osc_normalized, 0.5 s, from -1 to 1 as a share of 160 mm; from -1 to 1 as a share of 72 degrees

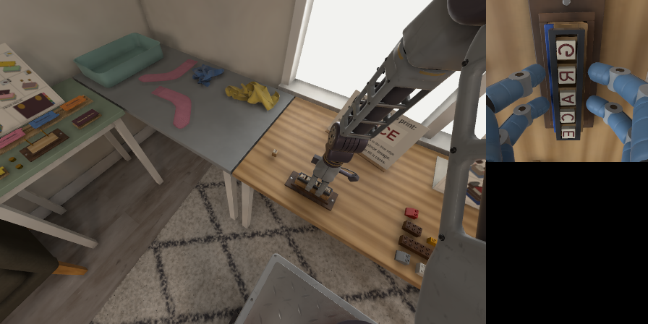R 661 201 57, 0 0 -100, -100 0 0, 39, tips 19 -27 146, 18 28 146, -18 28 146, -18 -27 145. Base. Camera 228 231 691, 47 32 -82, 57 -82 0

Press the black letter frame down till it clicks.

[-0.002, 0.000, 0.390, 0.000, 0.000, 0.000, -0.05, 0.000, -0.041, 0.001, 0.000, 0.033, 0.007, 0.000, 0.033, 0.007, 0.000, -0.036, 0.003, 0.000, 0.000, 0.000]
